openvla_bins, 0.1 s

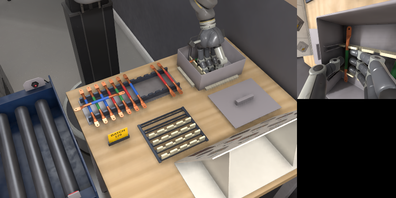R 275 -117 1215, 25 91 32, -38 -22 90, 15, tips 0 -19 176, 30 18 178, 0 19 178, -30 19 178. Base. Camera 1714, -1 -66 -75

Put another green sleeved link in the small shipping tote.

126 120 124 128 128 128 24 128 128 128 128 128 128 128 127 128 128 127 128 128 128 128
